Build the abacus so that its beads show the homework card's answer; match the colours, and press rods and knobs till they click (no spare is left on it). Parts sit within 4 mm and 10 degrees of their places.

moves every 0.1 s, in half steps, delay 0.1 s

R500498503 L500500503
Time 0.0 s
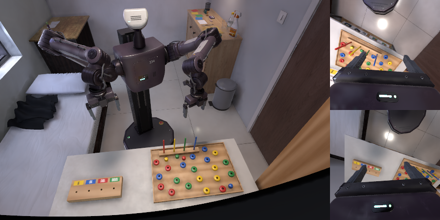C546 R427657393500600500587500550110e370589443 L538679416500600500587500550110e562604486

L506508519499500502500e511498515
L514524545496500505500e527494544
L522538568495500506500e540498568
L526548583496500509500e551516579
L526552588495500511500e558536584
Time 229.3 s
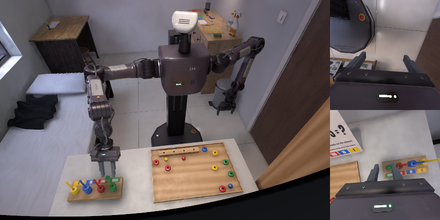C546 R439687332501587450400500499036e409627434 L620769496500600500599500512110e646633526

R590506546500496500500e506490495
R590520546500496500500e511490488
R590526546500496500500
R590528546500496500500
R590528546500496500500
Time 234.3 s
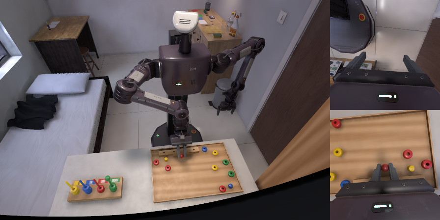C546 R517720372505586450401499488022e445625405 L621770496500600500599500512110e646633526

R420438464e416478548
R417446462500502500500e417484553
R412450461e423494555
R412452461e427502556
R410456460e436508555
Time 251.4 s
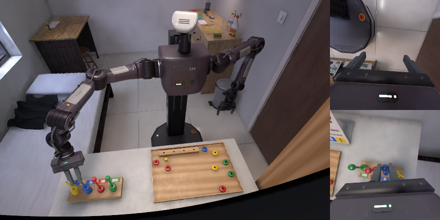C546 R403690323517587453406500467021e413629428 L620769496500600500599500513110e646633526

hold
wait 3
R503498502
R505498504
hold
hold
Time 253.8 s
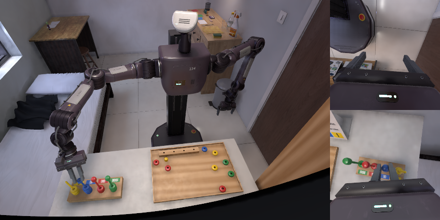C546 R402696327517586452406500467021e408633433 L620769497500600500599500512110e646633526

hold
hold
R499510502
R500506503
R500500503
R500494503
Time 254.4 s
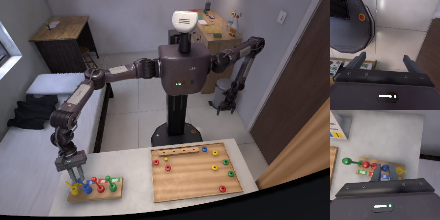C546 R402696327517586452406500467021e408633433 L620769496500600500599500512110e646634526

hold
hold
hold
R503492502499500502515
hold
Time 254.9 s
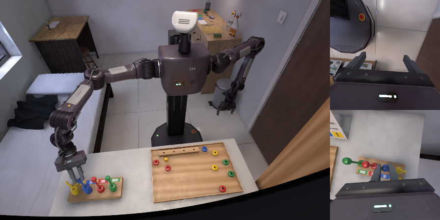C546 R402696327516587453406500466021e408632433 L620769496500600500599500513110e646633526

hold
R500494503
hold
hold
R505488506500502500500
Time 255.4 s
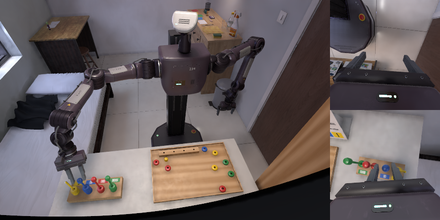C546 R402695327516587453406499466036e408632434 L620769497500600500599500513110e646633526

R516464509
R538452520500502500500
R565460532500504500500
R584476541500506500500
R593494545501506498500
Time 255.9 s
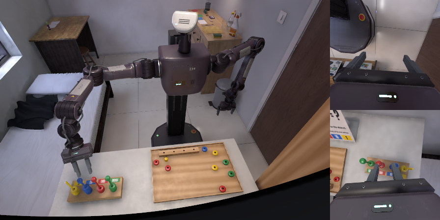C546 R413686332515586452405499469036e405631439 L620769496500600500599500512110e646633526

R598508546501506498500
R598516546500506500500
R596520545500506500500e494502515
R596524545501506498500
R596526545501506498500
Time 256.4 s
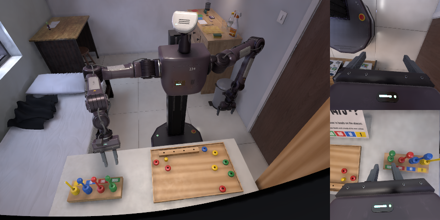C546 R442691346511587451403499476036e402635446 L620769497500600500599500512110e646634526

R594530544500504500500
R594530544500504500500
R593530545500506500500
R593528545500506500500
R593528545501506498500e531474451
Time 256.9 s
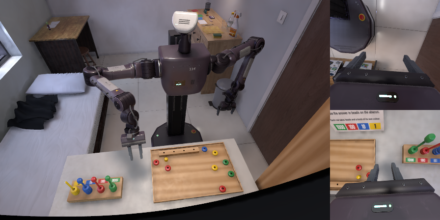C546 R468699358508587451402499482036e405633439 L620769496500600500599500512110e646634526

R592532544501506498500
R590536543500506500500
R587544543500506500500
R582552540
R565562532500504497500e562504439
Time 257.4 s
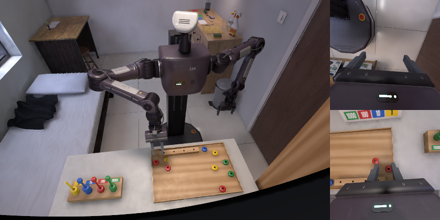C546 R492711369506587450401499487036e420628421 L621769496500600500599500512110e646634526

R544570524
R522562514500502500500
R505544506
R500524503
R499510502
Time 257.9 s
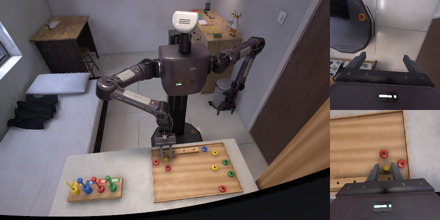C546 R499725373505587450401499489036e428632413 L621769496500600500599500512110e646633526

hold
hold
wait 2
R496498502
R494500501
hold
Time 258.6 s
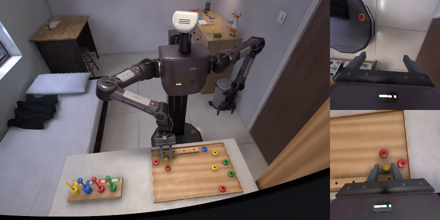C546 R499725373505587450401500489036e428633413 L621769497500600500599500513110e646633526

hold
hold
R497518500
R497536500
R497536500
R496528502
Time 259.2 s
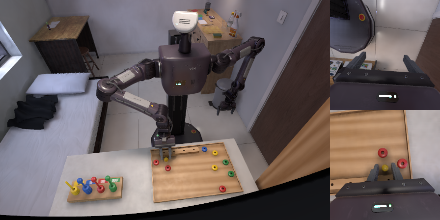C546 R499730372505587450401500489036e428635412 L621769497500600500599500512110e646633526

R498514503
hold
hold
hold
R500498500500500497464
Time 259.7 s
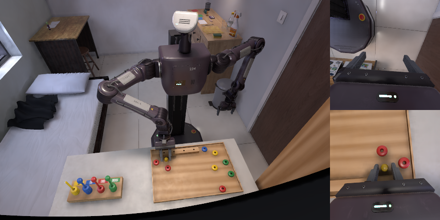C546 R498734373505587450401499489036e428637412 L621769497500600500599500512110e646633526

hold
R496500502500500500500
hold
hold
hold
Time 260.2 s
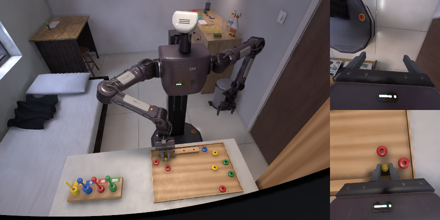C546 R498734373506587450401500489022e428637412 L621769496500600500599500513110e646633526

R497494500
R494470498e495480506
R485442494e482468519
R463428486e460468538
R443426476
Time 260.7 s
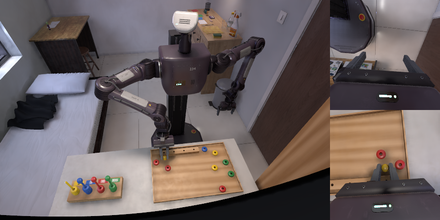C546 R494723371506586450401500489022e423632417 L621769496500600500599500513110e646633526

R428434470
R420444467
R415454463
R412458461
R411462463500502500500
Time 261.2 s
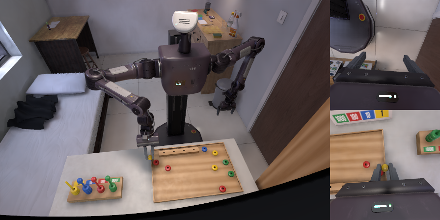C546 R473708361506587450401500489022e408633435 L620769496500600500599500513110e646633526

R411462463
R412462461
R412462461
R411462463e491498523
R411462463499502502500
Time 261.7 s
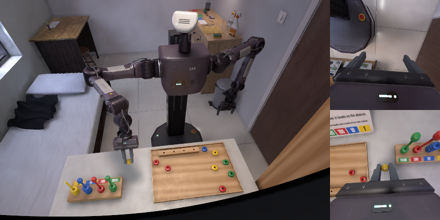C546 R448698350506587451401501489022e402635445 L620769496500600500599500513110e646634526

R412460461
R414462462
R412462461
R411462463
R411464463500502500500
